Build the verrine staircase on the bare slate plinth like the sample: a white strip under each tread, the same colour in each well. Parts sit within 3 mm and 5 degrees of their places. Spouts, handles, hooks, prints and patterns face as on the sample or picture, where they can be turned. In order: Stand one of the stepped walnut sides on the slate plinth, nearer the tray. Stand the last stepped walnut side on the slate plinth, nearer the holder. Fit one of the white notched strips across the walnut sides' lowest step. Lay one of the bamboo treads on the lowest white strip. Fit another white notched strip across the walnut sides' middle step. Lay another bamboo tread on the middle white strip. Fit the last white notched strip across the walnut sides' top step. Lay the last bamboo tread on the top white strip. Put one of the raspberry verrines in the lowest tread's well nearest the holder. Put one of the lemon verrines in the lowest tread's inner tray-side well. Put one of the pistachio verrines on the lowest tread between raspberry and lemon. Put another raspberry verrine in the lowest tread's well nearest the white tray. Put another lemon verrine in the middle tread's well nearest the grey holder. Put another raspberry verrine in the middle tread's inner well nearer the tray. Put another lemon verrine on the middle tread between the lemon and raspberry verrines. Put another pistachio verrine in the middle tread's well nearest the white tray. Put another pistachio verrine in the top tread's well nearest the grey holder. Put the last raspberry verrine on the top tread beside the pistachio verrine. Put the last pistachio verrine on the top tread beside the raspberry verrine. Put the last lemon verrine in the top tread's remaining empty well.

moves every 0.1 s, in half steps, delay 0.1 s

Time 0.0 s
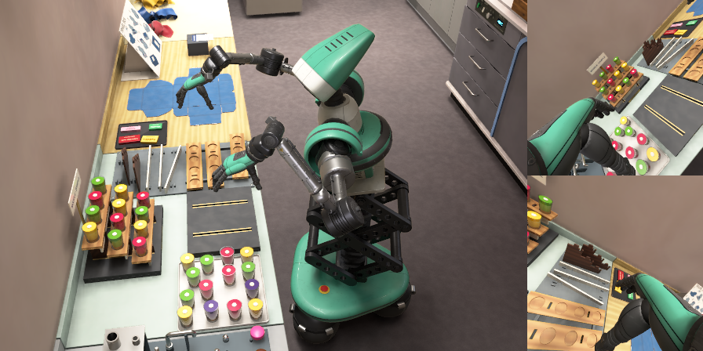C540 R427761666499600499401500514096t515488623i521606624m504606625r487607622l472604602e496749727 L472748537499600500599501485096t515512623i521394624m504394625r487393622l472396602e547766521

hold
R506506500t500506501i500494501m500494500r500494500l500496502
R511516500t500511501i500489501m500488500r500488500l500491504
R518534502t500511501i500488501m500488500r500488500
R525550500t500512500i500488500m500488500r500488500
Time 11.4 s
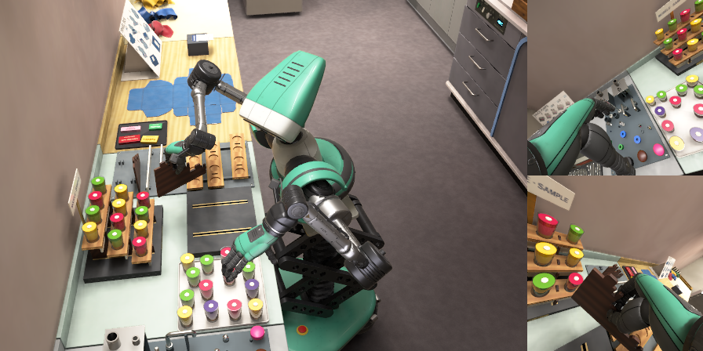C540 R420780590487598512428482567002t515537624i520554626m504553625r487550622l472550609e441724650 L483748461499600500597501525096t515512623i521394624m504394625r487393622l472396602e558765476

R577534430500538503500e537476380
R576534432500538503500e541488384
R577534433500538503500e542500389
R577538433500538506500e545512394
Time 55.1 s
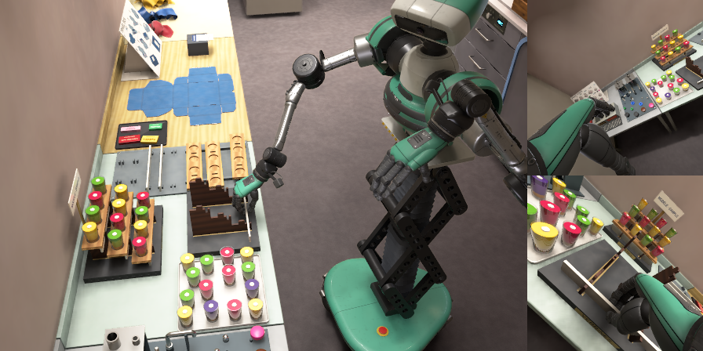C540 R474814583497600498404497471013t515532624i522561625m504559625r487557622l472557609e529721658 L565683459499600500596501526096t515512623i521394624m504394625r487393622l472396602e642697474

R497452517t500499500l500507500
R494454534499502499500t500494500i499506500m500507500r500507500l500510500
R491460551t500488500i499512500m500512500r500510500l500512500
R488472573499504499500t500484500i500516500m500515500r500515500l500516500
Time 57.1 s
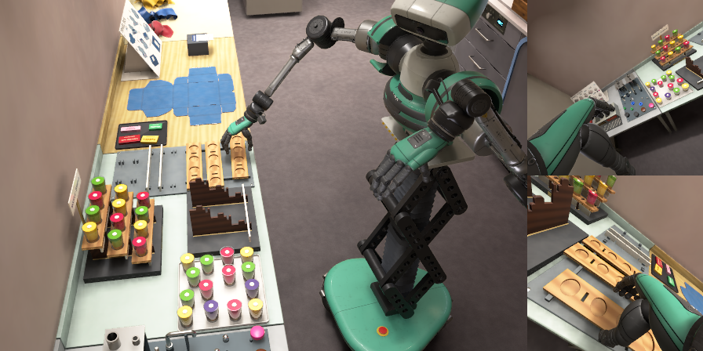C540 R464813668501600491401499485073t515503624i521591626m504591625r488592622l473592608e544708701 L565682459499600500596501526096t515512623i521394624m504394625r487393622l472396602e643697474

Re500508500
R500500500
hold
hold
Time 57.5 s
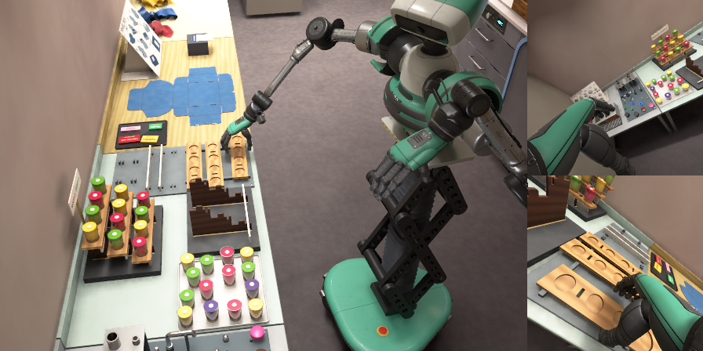C540 R464814669501600492401499485073t515503624i521591626m504591625r488592622l473592608e544709701 L565683459499600500596501526096t515512623i521394624m504394625r487393622l472396602e642697474

R500500500
hold
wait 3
R500510500499500499500
R499520499
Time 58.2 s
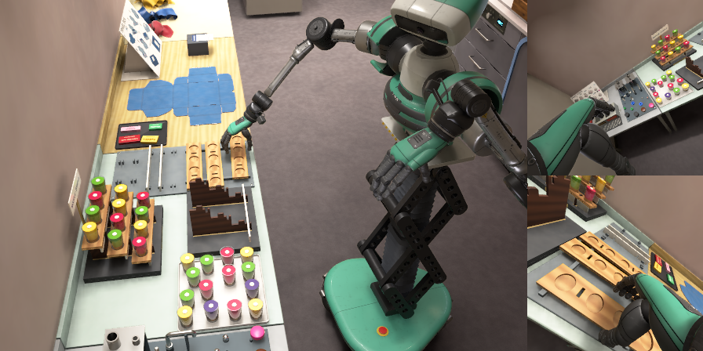C540 R464815669501600491401500485073t515503624i521591626m504591625r488592622l473592608e544709700 L565682459499600500596501526096t515512623i521394624m504394625r487393622l472396602e642697474

R499522499
R500520500t500503500i500499500m500497500r500498500l500497501
R500516500t500506500i500496500m500495500r500496500l500495501
R500512500l500495501
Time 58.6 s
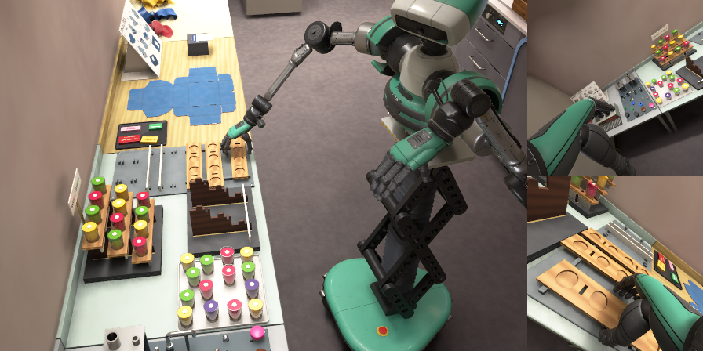C540 R464819669501600491401500485069t515505624i521589626m504588625r488590622l473588609e543712698 L564683459499600500596501526096t515512623i521394624m504394625r487393622l472396602e642697474

R500506500t500505500i500496500m500495500r500496500l500498500
Rt500505500i500496500m500495500r500496500l499501499
Ri500496500m500495500r500496500l499503498
R500500500t500505500i500496500m500495500r500495500l499503498
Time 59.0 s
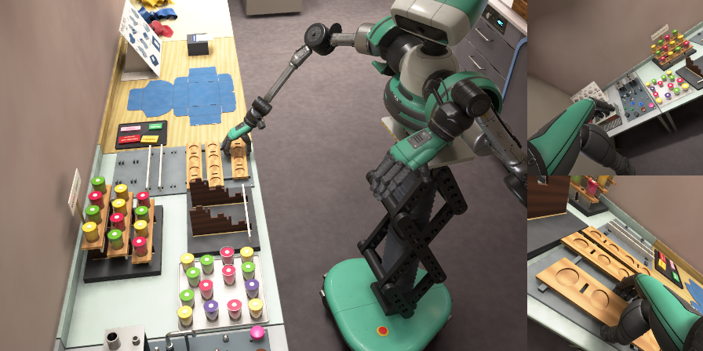C540 R464820669501600491401500485059t515510624i521584626m504583625r488585622l473583611e542712698 L565682459499600500596501526096t515512623i521394624m504394625r487393622l472396602e642697474

Rt500499500i500496500m501500500r500495500l499503498
Rt500503500i500499500m500499500r500494500l499500498
Rt500511499i500497499m500498499l499498498
Rt501518498i500494499m500495499r500498499
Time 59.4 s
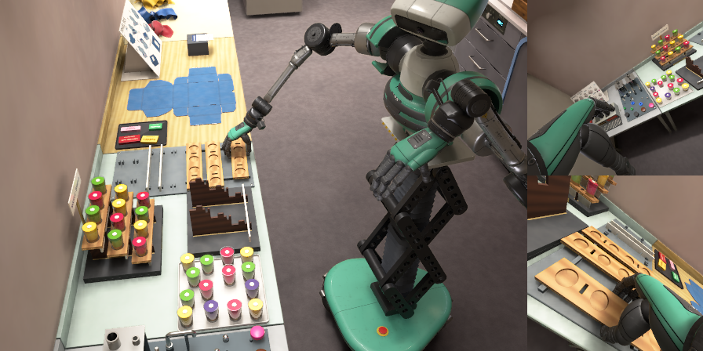C540 R464820669501600491401500485057t515510624i521583626m504582625r488580622l473581610e542713698 L565682459499600500596501526096t515512623i521394624m504394625r487393622l472396602e642697474

R500496500t501519498i500493499r500498499
R500482500t500519498i500491500m500493499l500498500
R500466500i500490500
R501466496
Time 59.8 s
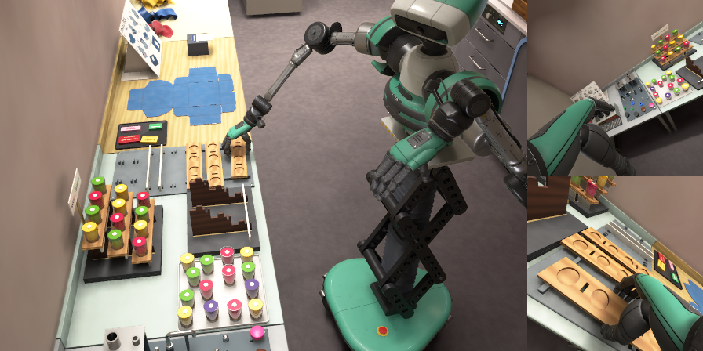C540 R463818669501600491401500485055t516512624i521583625m504582625r488581621l473579609e543712698 L564683459499600500596501526096t515512623i521394624m504394625r487393622l472396602e642697474

R506472489
R517472466
R526464441
R532462418
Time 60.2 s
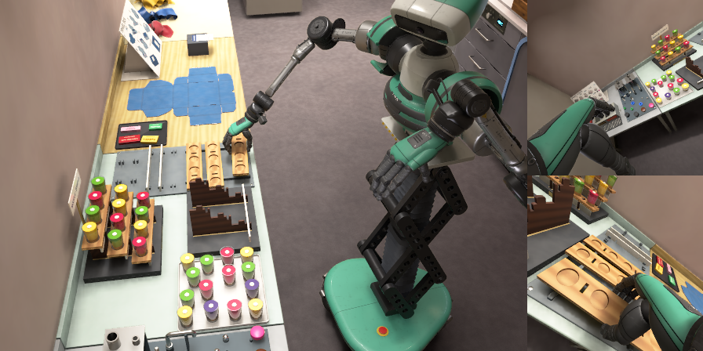C540 R467810662501600491401500485055t516512624i521582626m503581625r488580621l473579609e546708703 L564682459499600500596501526096t515512623i521394624m504394625r487393622l472396602e642697474

R534464406
R531468400
R528470397
R524474396
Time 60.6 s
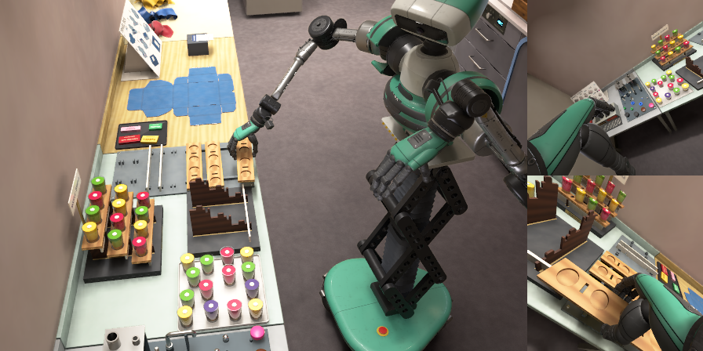C540 R473803641501600491401500485055t516512624i521582626m503581625r488580621l473578609e545709702 L565682459499600500596501526096t515512623i521394624m504394625r487393622l472396602e642697474

R517474394499498499500
R511474394t499519497m501494499e462502450
R507476393
R501480393
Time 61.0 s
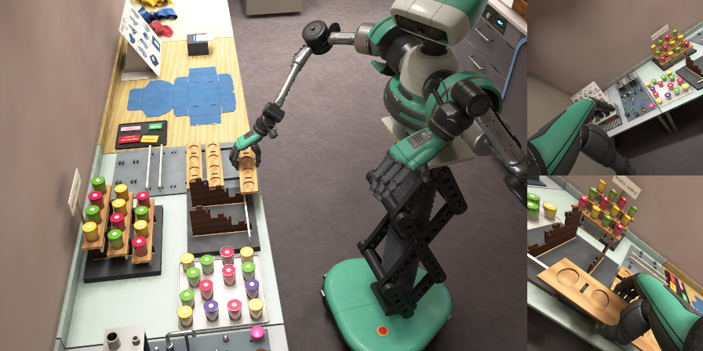C540 R475798619502600491401500484055t515512624i521582626m504582625r488581621l473578609e538710692 L565682459499600500596501526096t515512623i521394624m504394625r487393622l472396602e642697474

R496482392
R491488394
R486496397500498500500
R484510406
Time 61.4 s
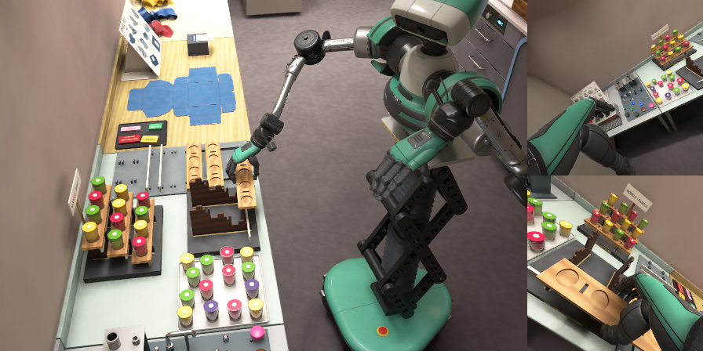C540 R473796597503600491401501483055t515512624i521582626m504582625r487581621l473578609e530713675 L565682459499600500596501526096t515512623i521394624m504394625r487393622l472396602e642697474

R482520419
R488530442500500500500
R490532465
R496532484
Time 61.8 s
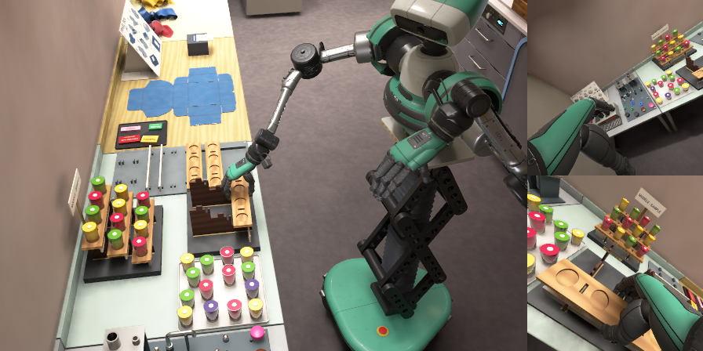C540 R469802583503600492402502483055t515512624i521582626m504582625r488581621l473578609e528717661 L564683459499600500596501526096t515512623i521394624m504394625r487393622l472396602e642697474

R497526494
R499516499
R500510500
hold
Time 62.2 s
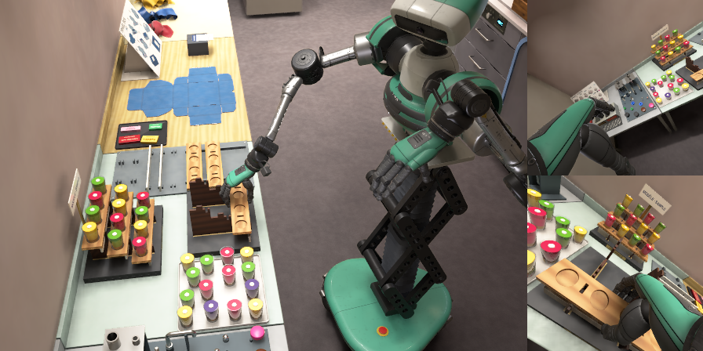C540 R469806582503600491402501483055t515512624i521582626m504582625r488581621l473578609e528720658 L565682459499600500596501526096t515512623i521394624m504394625r487393622l472396602e642697474

hold
hold
R501500501
R501504501499498499500
R501506501497498500500
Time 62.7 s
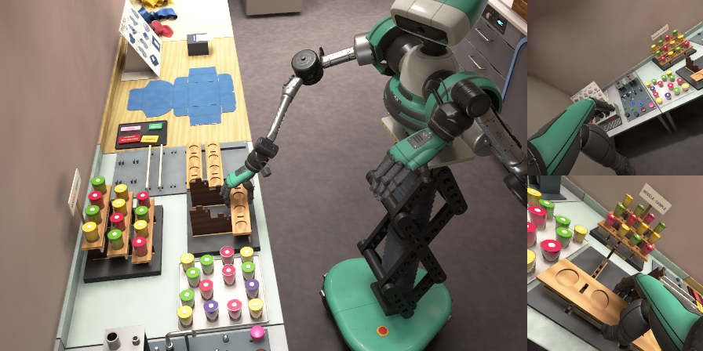C540 R469806582503600491402501482055t515512624i521582626m504582625r488581621l473578609e529720659 L565682459499600500596501526096t515512623i521394624m504394625r487393622l472396602e642697474

R500506500497498500500
R501508499
R500510500
R501510501
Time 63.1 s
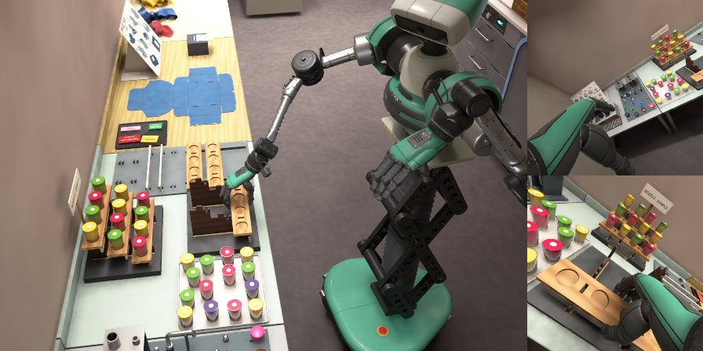C540 R469808582503599490402501481055t515512624i521582626m504582625r488581621l473578609e529721658 L565682459499600500596501526096t515512623i521394624m504394625r487393622l472396602e642697474

R501510501
R500510500
R500510500
R500510500
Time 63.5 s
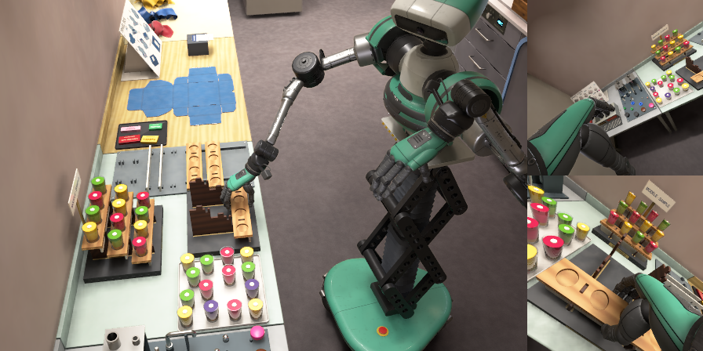C540 R469811582503599490402501481055t515512624i521582626m504582625r487581621l473578609e529722657 L565682459499600500596501526096t515512623i521394624m504394625r487393622l472396602e642697474

R500510500
R500508500
hold
hold
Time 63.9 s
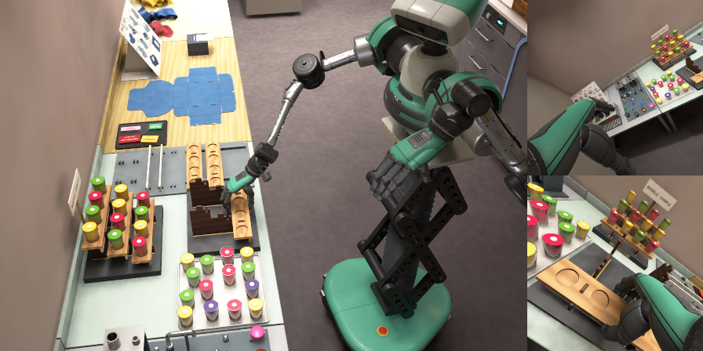C540 R469812582503599490402501481055t515512624i521582626m504581625r488581621l473578609e530723657 L565682459499600500596501526096t515512623i521394624m504394625r487393622l472396602e642697474

hold
Rt500514499i500493500m500495500r501498500
Rt500505500i500498500m500498500r500499500
Rt500499500i500501500m500501500r500501500l500501500
R501500501t500499500i500501500r500502500l500502500
R501486501t500499500i500502500m500502500r500502500l500503500
R499466501t500498500i500503500m500503500r500503500l500503500
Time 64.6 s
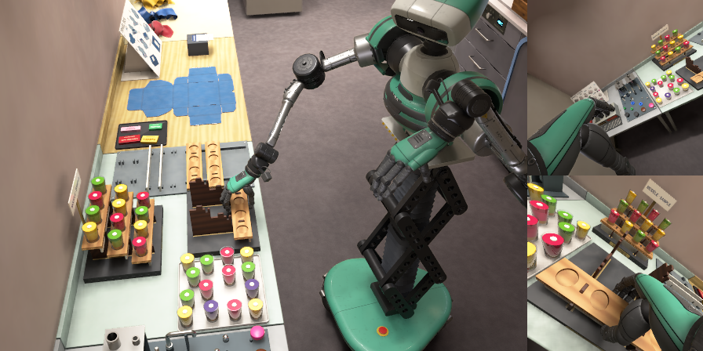C540 R469812582503599490402501481059t515510624i521584626m504583625r488582621l473580609e529723658 L565683459499600500596501526096t515512623i521394624m504394625r487393622l472396602e642697474

R497450506t500494500i500506500m500506500r500507500l500507500
R494444514t500504500i500498500m500497500r500497500l500502501
R486442531t500511500i500490500m500489500r500489500l500490500
R477442548500498500500t500513500i500490500l500489500
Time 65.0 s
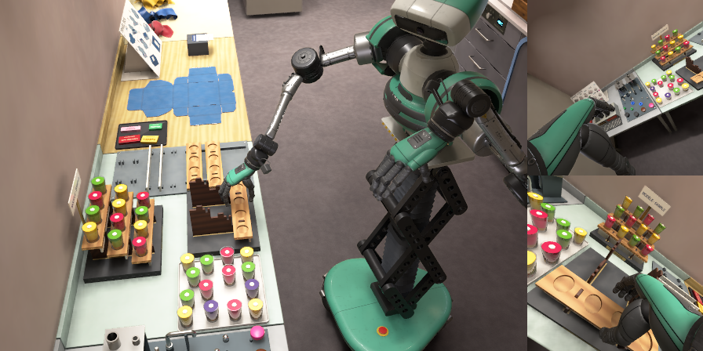C540 R468802584503599490402501481062t515509624i521586626m504584625r488584621l472585610e528716664 L565682459499600500596501526096t515512623i521394624m504394625r487393622l472396602e642697474

R470446566503498500500t500512500i500489500m500488500r500488500l500492499
R465454576503498500500t500510500i500488500m500488500r500488500l500493499
R462462584503496500500t500509500i500487500m500488500r500489500l500490500e508464554
R462468587t500510500i500493500m500495500r500495500l500495500
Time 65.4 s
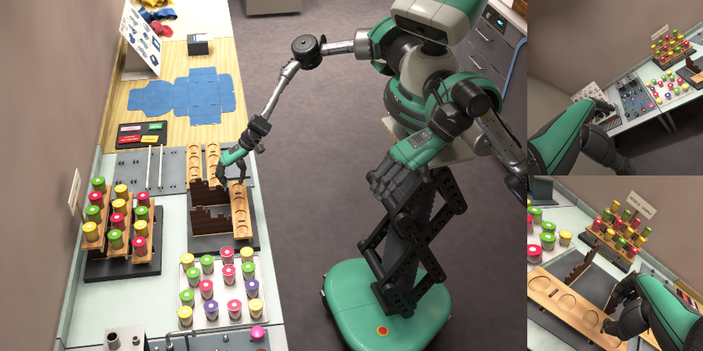C540 R462791599502600491402501480031t515524625i521570626m504568626r488567622l472571609e529709675 L565682459499600500596501526096t515512623i521394624m504394625r487393622l472396602e642697474

R459470590503496500500t500504500i500493500m500496500r500497500l500495500
R459476590t500504500
R462480584503498500500t500502499i500496499
R465484576501498501500t500508498i500495498m500497499
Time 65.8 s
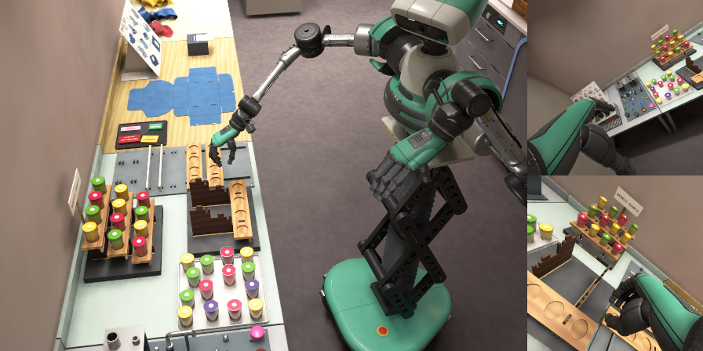C540 R454785618502600493403501477017t516530625i521562626m504563626r488563622l472565609e532705685 L565683459499600500596501526096t515512623i521394624m504394625r487393622l472396602e643697474

R472488561501498501500t499501500i500500499m500499500
R481492544
R488494525i500503501m500501500
R494496514i500501501
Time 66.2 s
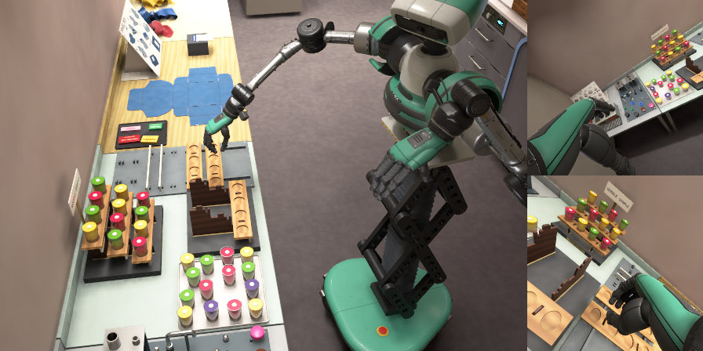C540 R449783630502600494403500476014t515533624i521561625m504561625r488563622l472564609e534704688 L565682459499600500596501526096t515512623i521394624m504394625r487393622l472396602e643697474

R497498506
hold
hold
hold
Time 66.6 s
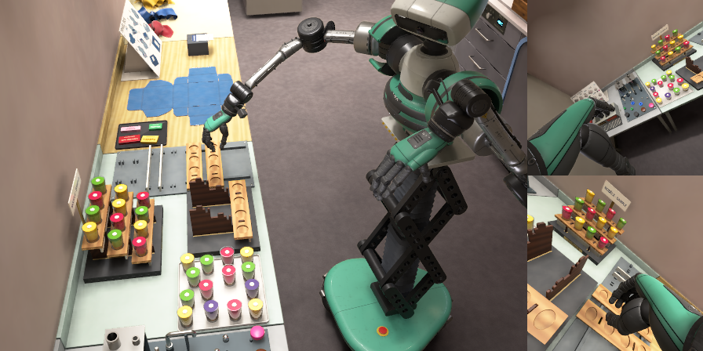C540 R448783631502600494403500476015t515532624i521562626m504562625r488563622l472564609e534704688 L565682459499600500596501526096t515512623i521394624m504394625r487393622l472396602e643697474

B501499500
B506497500
B512495499
B519492498
R493506501501498499500 B525489497
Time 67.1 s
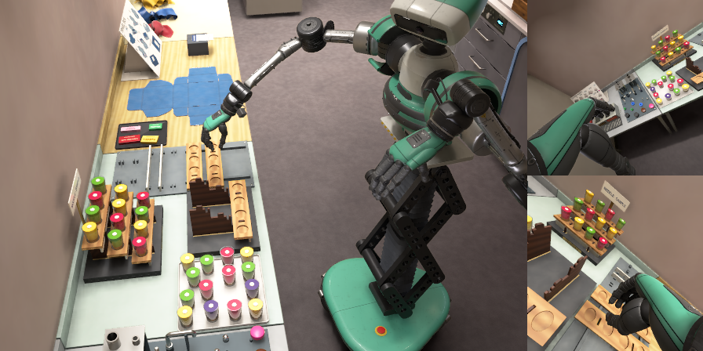C540 R446782632501600494403500477015t515532624i521562626m504562625r488563622l472564609e530704689 L562682459499600500596501526096t515512623i521394624m504394625r487393622l472396602e637697475

B531486497
B535484497
B538483497
B540482497
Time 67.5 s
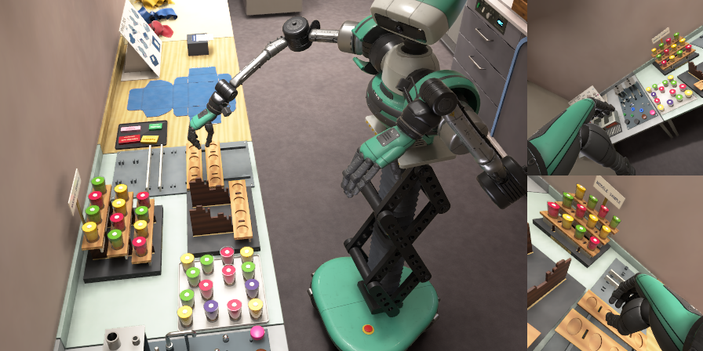C540 R431783636502600494403500477015t515532624i521562626m504562625r488563622l472564609e515704692 L545683462499600500597501525096t515512623i521394624m504394625r487393622l472396602e621697477

B541482496
B542481496
B541482496
B539483497
